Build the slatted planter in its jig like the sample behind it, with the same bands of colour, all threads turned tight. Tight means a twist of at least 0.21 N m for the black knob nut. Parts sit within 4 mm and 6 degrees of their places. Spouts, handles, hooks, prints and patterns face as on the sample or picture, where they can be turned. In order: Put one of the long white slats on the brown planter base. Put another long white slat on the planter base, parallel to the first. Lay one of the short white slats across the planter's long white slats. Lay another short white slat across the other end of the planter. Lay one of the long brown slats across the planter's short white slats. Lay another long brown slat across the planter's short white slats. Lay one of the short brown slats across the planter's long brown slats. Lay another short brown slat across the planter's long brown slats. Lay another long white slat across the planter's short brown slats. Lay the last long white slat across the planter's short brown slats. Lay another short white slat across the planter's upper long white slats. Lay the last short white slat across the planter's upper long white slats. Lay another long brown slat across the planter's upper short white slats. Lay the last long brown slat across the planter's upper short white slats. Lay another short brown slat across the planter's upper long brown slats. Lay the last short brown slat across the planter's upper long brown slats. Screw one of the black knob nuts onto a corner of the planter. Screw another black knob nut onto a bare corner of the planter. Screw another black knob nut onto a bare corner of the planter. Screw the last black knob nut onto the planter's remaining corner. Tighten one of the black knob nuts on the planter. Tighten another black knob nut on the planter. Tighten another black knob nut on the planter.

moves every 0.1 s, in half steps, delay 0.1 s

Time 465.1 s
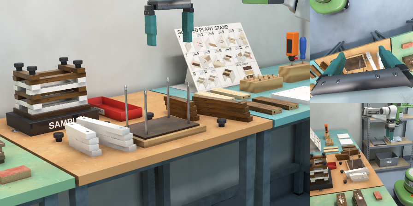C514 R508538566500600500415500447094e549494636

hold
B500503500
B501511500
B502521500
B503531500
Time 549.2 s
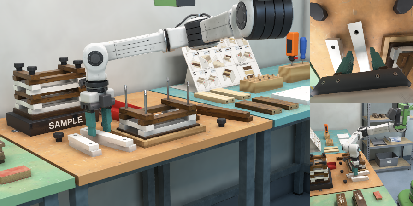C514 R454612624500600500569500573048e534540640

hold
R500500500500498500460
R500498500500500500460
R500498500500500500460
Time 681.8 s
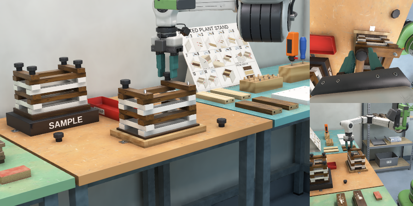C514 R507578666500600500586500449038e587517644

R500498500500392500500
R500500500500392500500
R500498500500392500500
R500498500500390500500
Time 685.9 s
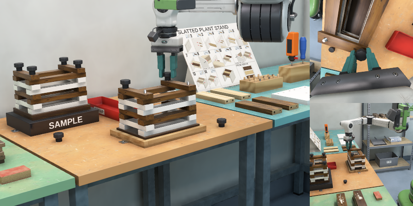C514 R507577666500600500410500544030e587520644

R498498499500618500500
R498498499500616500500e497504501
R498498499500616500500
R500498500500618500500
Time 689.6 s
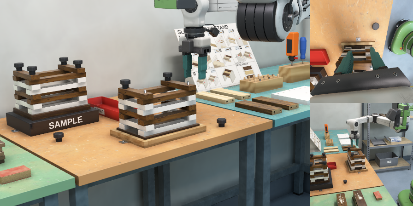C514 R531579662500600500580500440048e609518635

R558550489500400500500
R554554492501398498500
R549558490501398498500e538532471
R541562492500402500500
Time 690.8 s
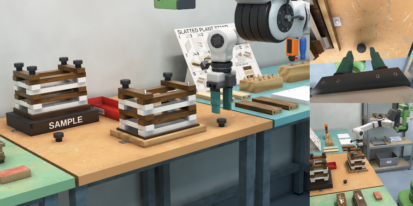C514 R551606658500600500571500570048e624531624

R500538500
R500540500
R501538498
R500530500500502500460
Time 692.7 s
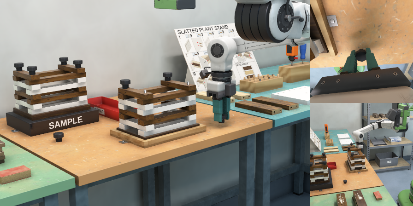C514 R551612658500600500567500574028e623535624

R493444497500412500500e500462504
R491446496500408500500e497462505
R489450495500408500500e495466506
R487450494500408500500
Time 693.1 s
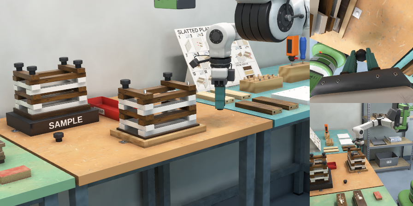C514 R549601657500600500512500599028e624527625

R485450493500406500500
R484450492500406500500
R480454491498408499500
R477454492500408500500
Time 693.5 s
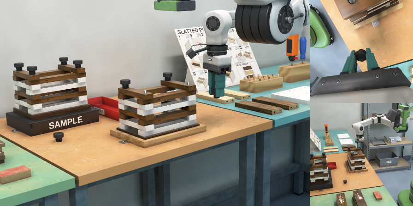C514 R546591656500600500448500585028e622520626

R476456491500408500500
R475458488500408500500
R471458487500406500500
R469460486500406500500
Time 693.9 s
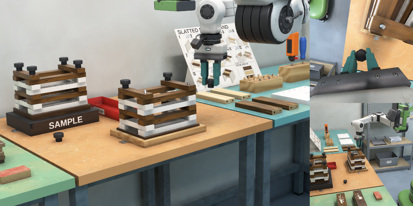C514 R541582654500600500407500535028e619515628

R466464487500408500500
R465466486500408500500
R461470484500408500500
R457474482500408500500
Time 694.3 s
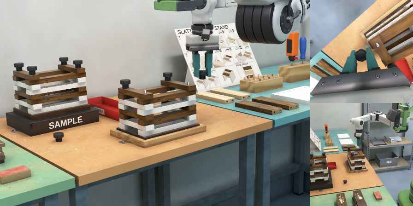C514 R534574651500600500405500470028e615512631

R456484482500408500500
R456494480500414500500
R467510485500438500500
R480522491500464500500
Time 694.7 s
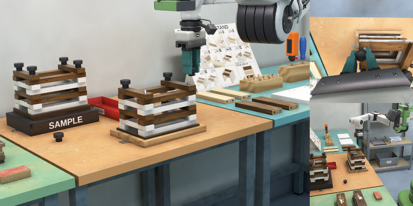C514 R525572647500600500440500420028e607512635

R491518496500484500500
hold
R500500500
hold
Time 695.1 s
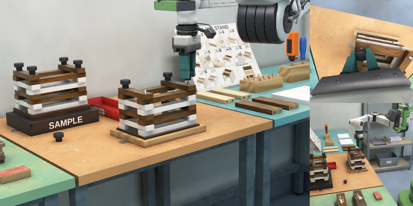C514 R523575646500600500449500414028e605514637

hold
R500504500
R500510500
R500514500
R500514500500506500500
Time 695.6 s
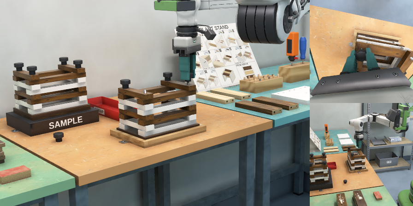C514 R523576647500600500449500414028e605514637

R500508500500544500500
R500502500500588500500
R500502500500610500500
R500502500500616500500
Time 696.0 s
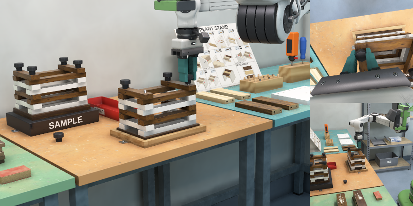C514 R523577647500600500420500441028e605515637

R500502500500616500500e497498501
R500502500500616500500
R500502500500616500500
R500502500500616500500
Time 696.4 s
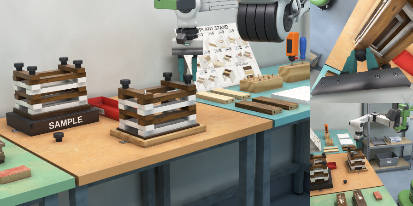C514 R523577647500600500402500518028e605513637

R500502500500616500500
R500502500500614500500
R500502500500614500500
R500502500500616500500
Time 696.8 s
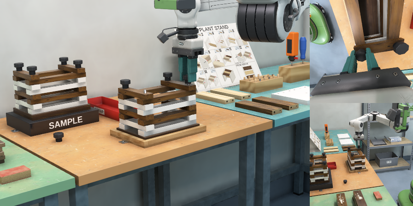C514 R523577647500600500446500584028e605511637

R500502500500616500500
R500502500500616500500
R500502500500616500500e500496500
R500500500500616500500
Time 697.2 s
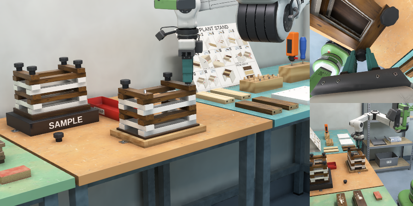C514 R523577647500600500525500597028e604508636

R500500500500614500500
R500500500500614500500
R500500500500614500500
R500500500500616500500
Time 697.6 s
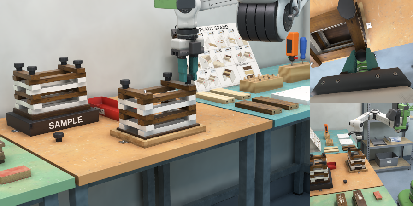C514 R523577646500600500588500548028e604506636

R500500500500616500500
R500500500500614500500
R500500500500614500500
R500500500500614500500
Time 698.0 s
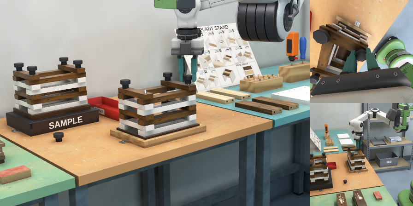C514 R523577646500600500595500468028e603502636

R500500500500616500500
R500500500500616500500
R500500500500614500500e497484497
R500500500500606500500
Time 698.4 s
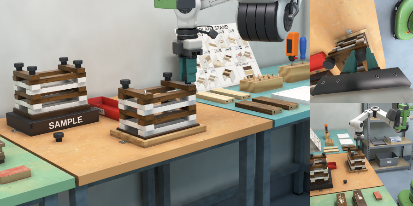C514 R523577647500600500541500409028e602498635

R500500500500570500500
hold
hold
R500500500500500500500
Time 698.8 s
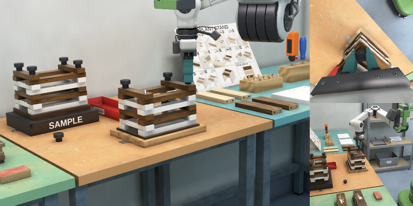C514 R523577647500600500502500400028e601496635

hold
R500500500500500500510
hold
hold
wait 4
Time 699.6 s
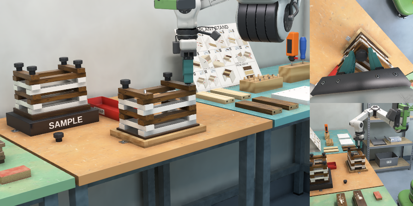C514 R523577647500600500502500400038e601496635

hold
R500500500500476500500
R500500500500432500500
R500498500500398500500
R500498500500386500500
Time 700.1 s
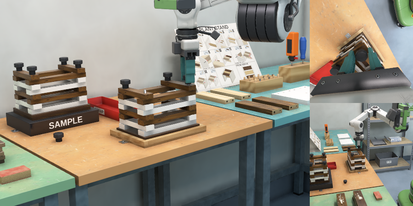C514 R523578647500600500532500405038e602497635

R502500501500384500500
R502500501500384500500
R501498498502384501500
R501500498502384501500
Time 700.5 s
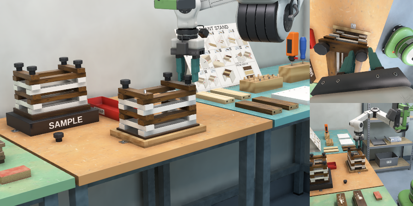C514 R523577647500600500591500459038e603501636

R500500500500384500500
R500500500500384500500
R500500500500384500500
R500498500500384500500
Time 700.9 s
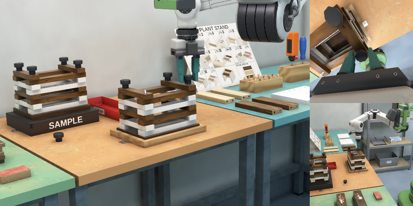C514 R523578647500600500592500540038e604505636

R500498500500384500500
R500500500500384500500
R501500498500384500500
R500500500500384500500
